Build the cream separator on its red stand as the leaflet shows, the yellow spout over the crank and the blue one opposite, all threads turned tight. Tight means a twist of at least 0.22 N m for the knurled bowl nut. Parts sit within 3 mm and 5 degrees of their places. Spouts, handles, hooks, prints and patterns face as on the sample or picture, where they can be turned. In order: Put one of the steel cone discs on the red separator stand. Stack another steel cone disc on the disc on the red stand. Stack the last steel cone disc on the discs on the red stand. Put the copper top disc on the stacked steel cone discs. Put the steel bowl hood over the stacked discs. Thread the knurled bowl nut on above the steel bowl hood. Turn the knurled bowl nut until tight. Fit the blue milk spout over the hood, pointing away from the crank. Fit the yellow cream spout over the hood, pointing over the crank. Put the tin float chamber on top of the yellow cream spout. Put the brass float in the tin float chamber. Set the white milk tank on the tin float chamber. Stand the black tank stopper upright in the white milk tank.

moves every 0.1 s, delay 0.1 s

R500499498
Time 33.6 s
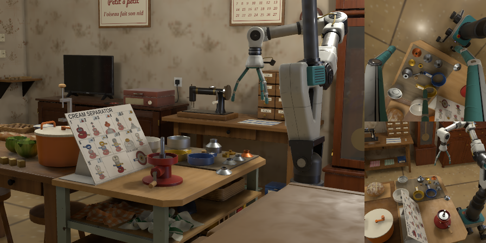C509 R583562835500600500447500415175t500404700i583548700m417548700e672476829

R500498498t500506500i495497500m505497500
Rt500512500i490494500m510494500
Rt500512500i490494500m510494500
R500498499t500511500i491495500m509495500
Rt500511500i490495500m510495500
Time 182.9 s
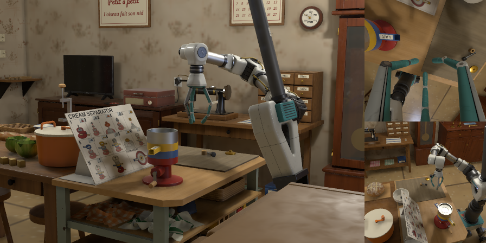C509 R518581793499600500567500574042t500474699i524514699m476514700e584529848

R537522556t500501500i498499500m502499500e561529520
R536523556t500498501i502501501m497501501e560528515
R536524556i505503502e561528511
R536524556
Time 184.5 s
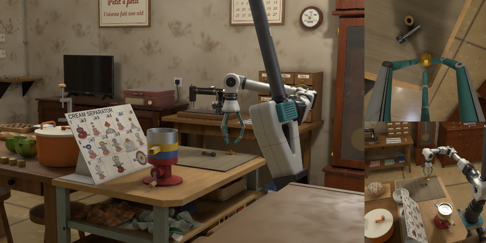C509 R560616861500600500567500574037t500475700i522513700m478512699e647561853

R500502499
hold
hold
hold
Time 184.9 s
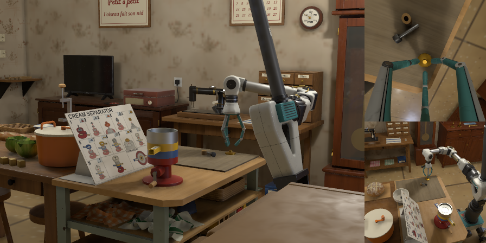C509 R560618861500600500567500574037t500475700i522513700m478512699e648562853

R500507498t500501500i499499500m501500500
R499515497t500506498i493496498m507497498
R499520497t500502500i498499500m502499500
R499518498t500503499i497498499m503498499
R500511498t500507498i491495497m509495497
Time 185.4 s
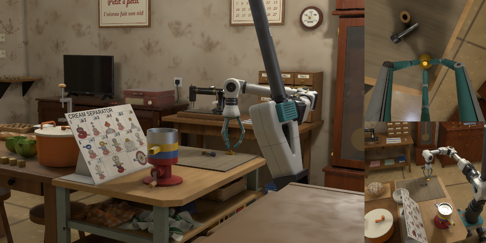C509 R560622861500600500567500574028t500479699i518510699m482510698e648562853

Rt500501500i498499500m501499500
Rt500505500i493496499m506496499
Rt500496502i506504503m494503503
Ri505503502
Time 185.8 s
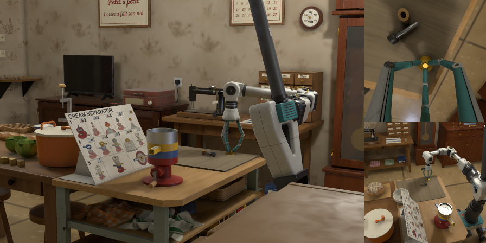C509 R560626861500600500567500574020t500482698i513507698m486508698e648563853

hold
R500499499t500504500i496497500m504498500
R500500499i495497500
Rt500505500i495497500
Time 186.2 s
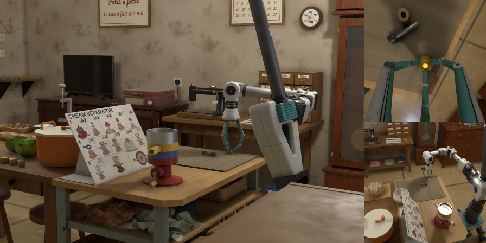C509 R560626861500600500567500574026t500480699i517510700m483510700e648563853

Rt500505500i495497500m504498500
Rt500505500i495498500m504498500
Rt500505500i495497500m504498500
Rt500505500i499500500m501500500
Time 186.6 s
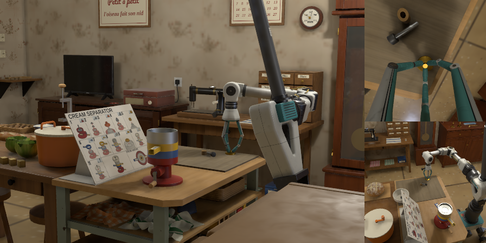C509 R560626861500600500567500574012t500488699i510506700m488507700e648563853

Rt500505498i492496497m508496497
Rt500511495i484491493m515491493
Rt500515493i478487489m522487490
R501495498i479488490
R500487498
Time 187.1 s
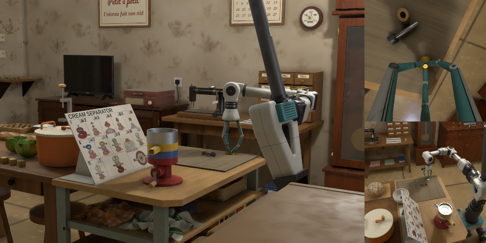C509 R560626861500600500567500574009t500490699i509505699m490506699e648563853

R497476493
R491466484m520488491e489490505
R483460472
R476458461
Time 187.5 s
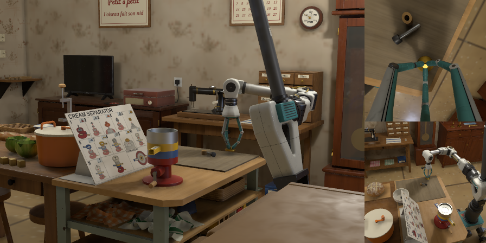C509 R559620859500600500567500574008t500490698i509505699m490506699e647562853

R472460453
R469463449
R468467446e457478508
R467469445e454476506
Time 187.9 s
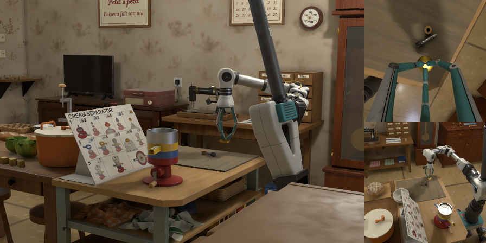C509 R550607846500600501567500574008t500490698i509505699m490506699e636556856

R466471444e452476504
R466472444e448475501
R466473443e447475498
R466474443e446475495
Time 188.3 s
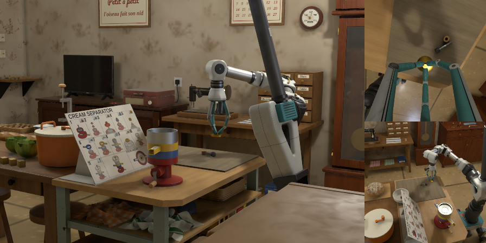C509 R539598828500600501567499574008t500490698i509505699m490506699e619547858

R466475443i479490491m521487491e447476492
R465477443e444476488
R465477443e445475485
R465477442
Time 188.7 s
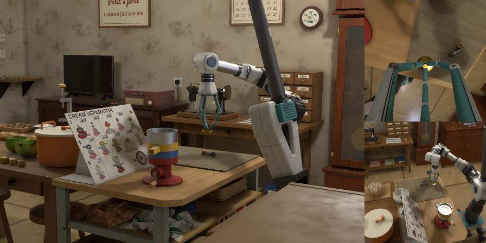C509 R528590809500600501567499574008t500490698i508506699m489506699e600538855

R466479442
R465480441
R465481441t500513495i481488491m522489490e447480470
R465482441e449480466
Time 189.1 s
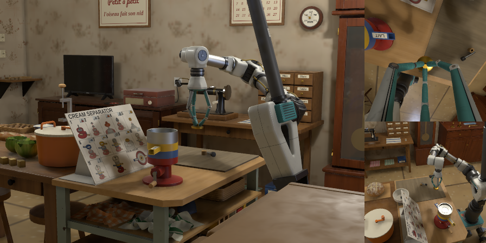C509 R516583790500600501567499574008t500491698i507506699m489505699e580529847

R464483441e451481463
R465485441e454482461
R464485441i481488491m523490490
R465485440
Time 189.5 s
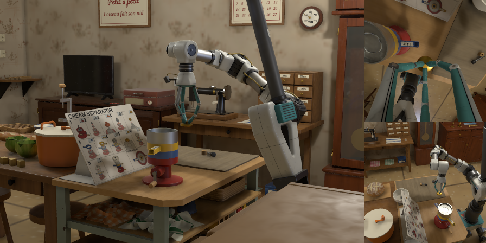C509 R504577771501600501567499574008t500490698i508506699m489506699e563522834

R464488440
R463490441
R467493445
R472496451
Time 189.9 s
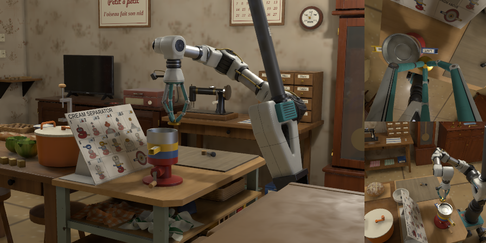C509 R492573751501600501567499574008t500490698i508506699m489506699e548517817

R479501462
R486505476
R493507487
R497506495
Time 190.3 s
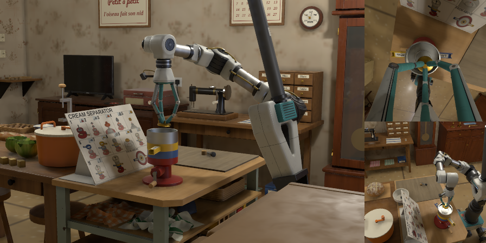C509 R484573738500600501567499574008t500490698i508506699m489506699e540517805

R499504498
hold
R501500498
Rt499513496i481487491m524490490
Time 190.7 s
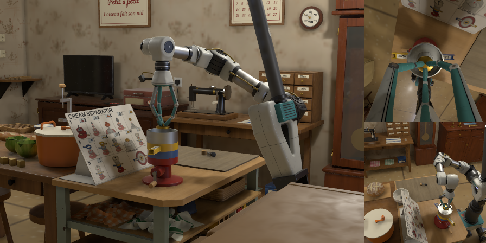C509 R483575737500600500567500574008t500490698i508506699m489506699e539518804

hold
hold
R500505499e500501501
R500511499i479491491m521488490
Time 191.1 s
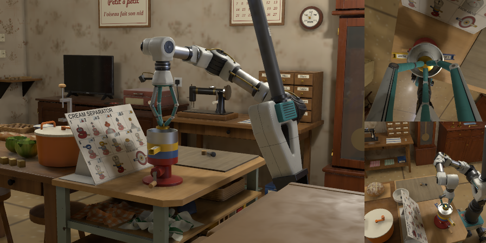C509 R483575736500600500567500574008t500490699i509503699m491507699e539518804

R500515499t499508497i484496494m513490493
R500515499m512489494
R500513499i483496494m512489494
R500510498
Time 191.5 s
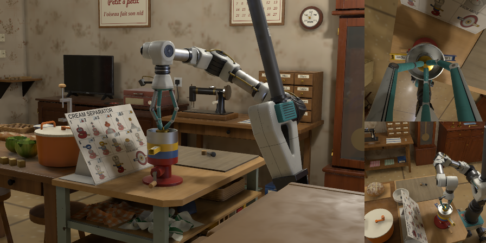C509 R483579737500600500567500574009t500489699i510503699m492507699e538519805

hold
hold
R500500499t500510497i482496494m514489494
hold
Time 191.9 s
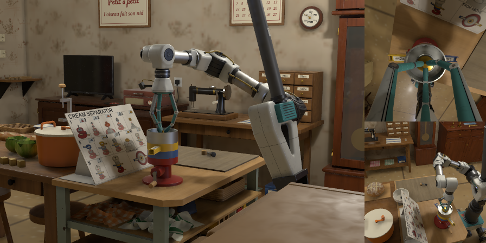C509 R483582736500600500567500574009t500489699i510504699m491507699e538520805

Ri481495493m514488493
Rt500511496m515488492
Rt500505498i491497497m508494497
Rt500501500i501500500m501501500
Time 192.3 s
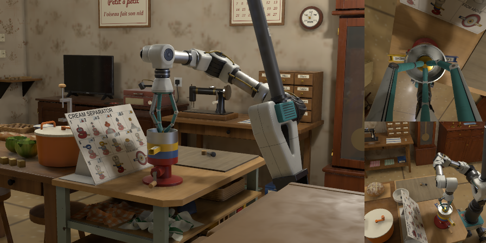C509 R483582737500600500567500574009t500489699i509505699m490506699e538520805

R501499499t500499500m500501500
Rt500498500i502501500m499501500
R501496499t500498500m498501500
R501490498t500498500i502502500m498501500
R500486498t500493500i507505500m494503500
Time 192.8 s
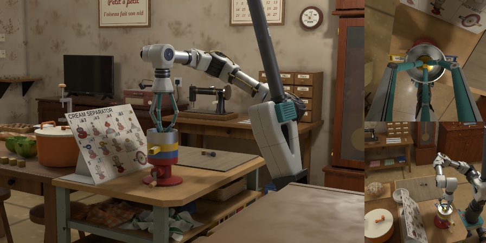C509 R483582737500600500567500574014t500486699i511505699m488508699e538520805

R500486498t500493500m494503500
R500489498
R500492499
Rt500499500
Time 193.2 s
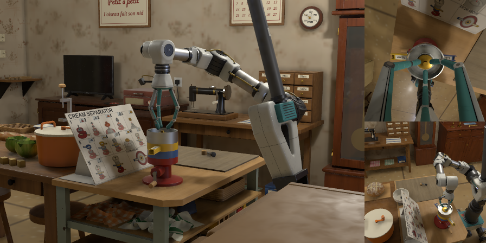C509 R483577737500600500567500574029t500479699i518510699m482511699e539518805

hold
hold
hold
R503491503t500494500i506504500m495503500
R506484510t500488500i510506500m490505500
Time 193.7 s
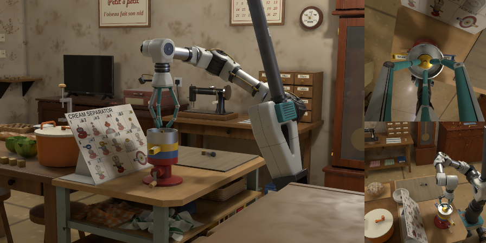C509 R483577737500600500567500574030t500478699i518510699m481511699e539518804

R512480525500501500500t500484500i514508500m486508500
R518481539t500484500i515509500m485508500
R523486552500501500500t500484500i515509500m485509500
R526490560500502500500t500484500i515509500m485509500e536504547
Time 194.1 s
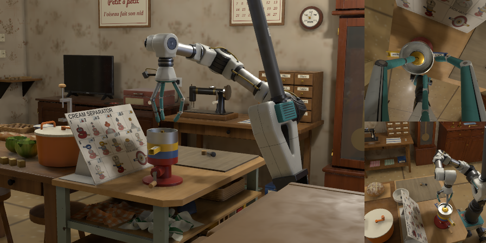C509 R487571746500600500568500574069t500458699i535520699m465520699e543516810

R528495563t500483500i515509500m485509500e540506548
R529498564500502499500t500483500i515509500m485509500e543508547
R529500563500502499500t500483500i515509500m485508500
R528501562501502499500t500484500i515508500m485508500
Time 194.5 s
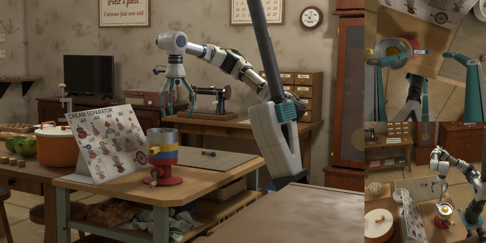C509 R496569767500600500569501572115t500436699i555532700m445532700e556518826

R526503563501503500500t500484500i515508500m485508500
R525504564t500484500i515508500m485509500
R523506565501502500500t500483500i515509500m485509500e546511529
R519507565500502499500t500487500i511506500m489506500e546507524
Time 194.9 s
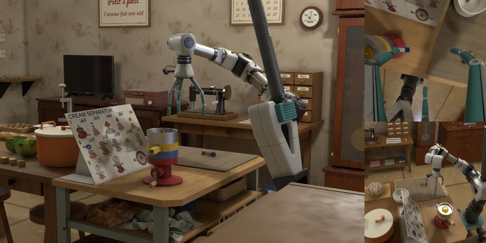C509 R504571789499600500571501570161t500413700i575543700m425543700e571522839

R513509566500503499500e541508520
R507510566i501501500
R499513564501502500500
R490515561501502500500
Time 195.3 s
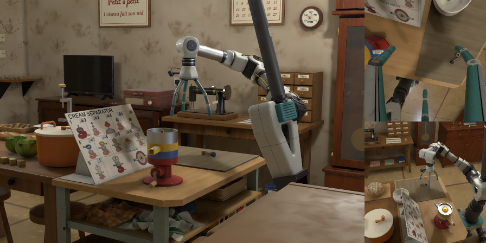C509 R508574811500600499573501569175t500403699i584548700m416548700e585525847

R481517555501502500500
R472519551501502500500
R463521545501502500500
R455522540501502500500e467508492
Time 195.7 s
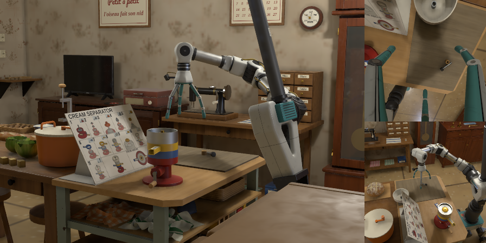C509 R501580830500600499574500567175t500403699i583548700m416548700e586531849

R448523534501502500500
R444523530502502501500
R441524527502503501500
R441525525
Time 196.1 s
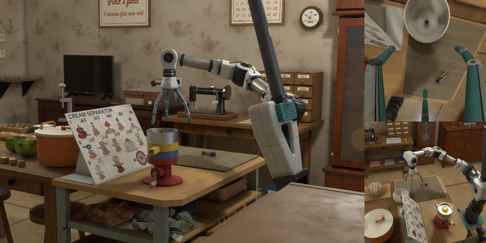C509 R484588843501600499576500565175t500403699i583548700m416548700e573533846

R441526524501502501500
R443527523501502501500
R449527520
R458525516
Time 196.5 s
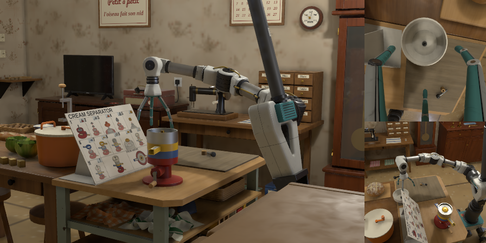C509 R464597851501600499578500563175t500403699i583548700m416548700e553539835

R473521510
R485516504
R495510501
R499506499
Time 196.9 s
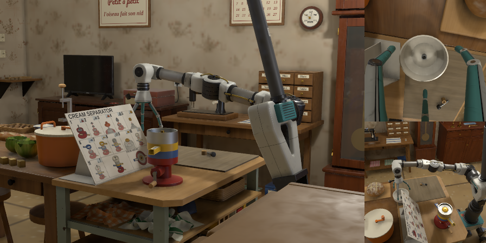C509 R455605855501600499578500563175t500403699i583548700m416548700e537546821

hold
hold
hold
hold
hold
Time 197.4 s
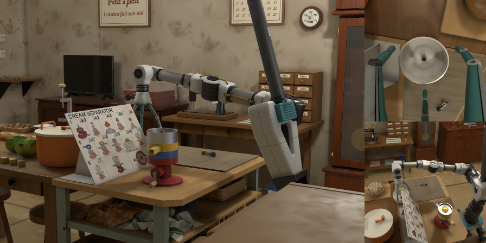C509 R454606855500600500578500563175t500403699i583548700m416548700e536548820

R504502494500502500500
R505506491500504500500
R505513492500504500500
R504517494500504500500
R502518496
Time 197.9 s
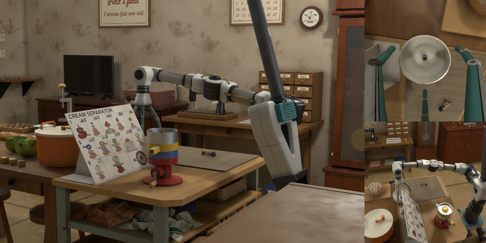C509 R455608854500600500580500560175t500403699i583548700m416548700e539548824

R502514497
R502508498
hold
hold
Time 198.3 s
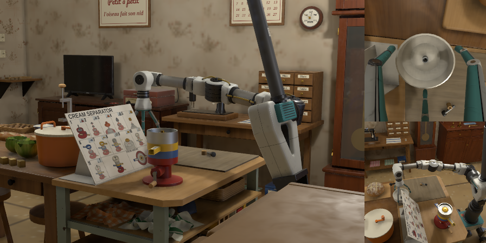C509 R455613854501600500581500558175t500403699i583548700m416548700e540550826

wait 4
R502498497
hold
hold
hold
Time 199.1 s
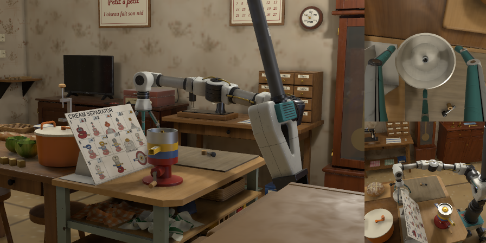C509 R455614853500600500581500558175t500403699i583548700m416548700e541550827

R502499498
hold
hold
Rt500506500i495497500m505498500
R502500498t500512500i490494500m510495500
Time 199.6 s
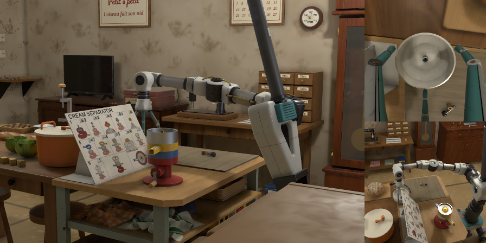C509 R455614853500600500581500558175t500403699i583548700m416548700e541550827

Rt500512500i491494500m509495500
Rt500511500i496497500m509495500
Rt500498500i502501500m509495499
Rt500508502i488492503m507496502
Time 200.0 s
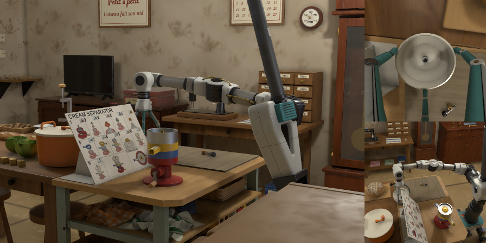C509 R455614853500600500581500558159t500414699i576545699m428542700e541550827

Rt500517504i475484505m516490504
R501498498t500527504i465480505m525485505
Ri468480505m527485504
Ri469478504
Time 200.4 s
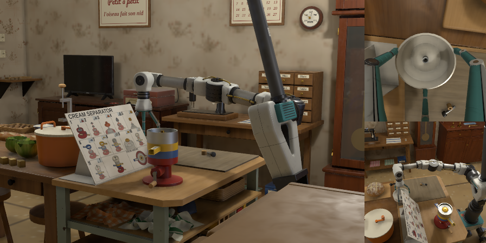C509 R455614853500600500581500558156t500415700i575545699m429541701e541550827

Rt500523503i470478504
R502497498
R502490498
R504481497
R513468493i470477504m527485503
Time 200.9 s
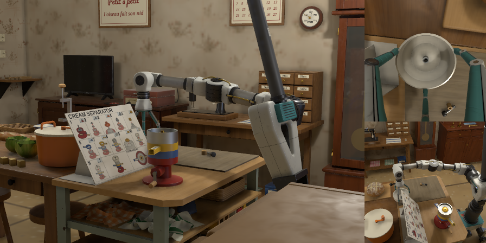C509 R455614853501600500581499558156t500416699i575546699m430541701e541550827

R525459487
R540454482
R550455478
R557459475
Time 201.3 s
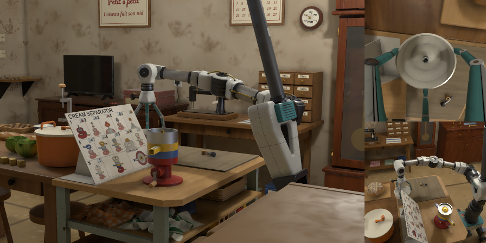C509 R462602851500600500581500559156t500416699i575545699m430542701e549543833

R560463473e557481529
R561465472e556482524
R561467470
R559468467
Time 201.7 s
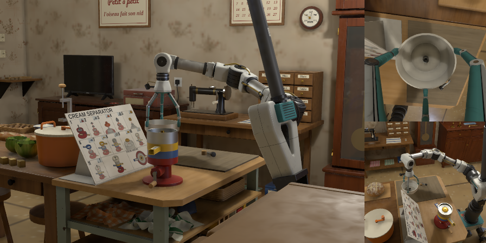C509 R481590843499600501581500559156t500416699i575545699m430542701e569535844

R556469463
R549469458
R541470452i470476505m527485503
R531471446e512487498
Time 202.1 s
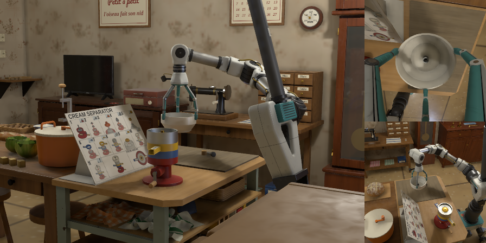C509 R500580832500600501581500558156t500416699i575545699m430542701e584531849

R522473441e501484493
R512475436e491482489
R504477433e481482485
R495480430e473480480
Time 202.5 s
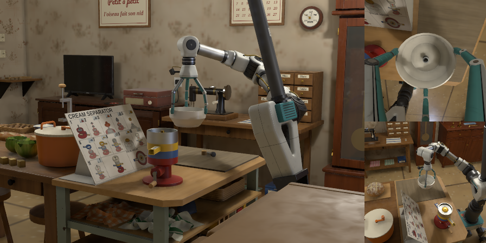C509 R508571814500600501581500558156t500416699i576545699m431542701e586525847

R488482429
R482484429
R477485430
R475487432
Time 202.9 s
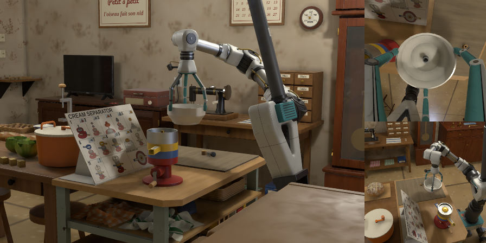C509 R506566791500600500581499558156t500416699i576545699m431542701e576518839

R473488432t501523504m525485503e458484460
R472489432t501523504e460485457
R472490432t501523504e460486453
R472492432t501523504e462490452
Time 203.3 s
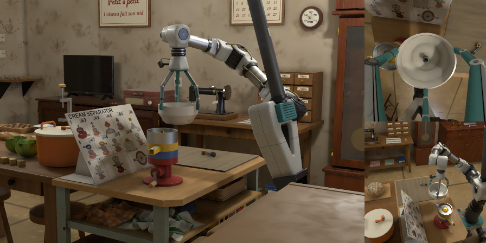C509 R497562768501600500581499558156t500416700i576545699m431542701e561511825

R473493433t502523504
R475496438t502524504
R478499447t502524503
R485503462t502524503
